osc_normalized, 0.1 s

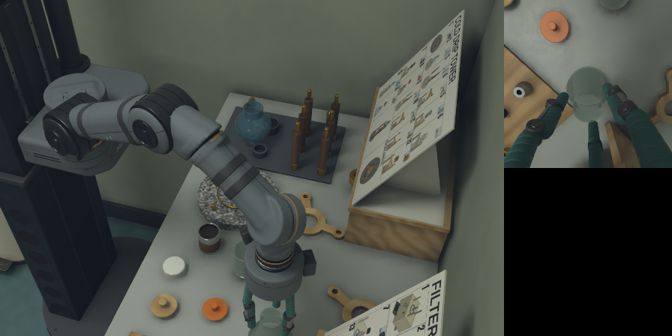R 588 -283 856, 0 0 -100, 0 100 0, 60. Camera 726 -842 1852, -21 67 -72, 95 30 0

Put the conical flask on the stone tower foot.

[0.002, 0.003, -0.002, 0.000, 0.000, 0.000, 0.07]
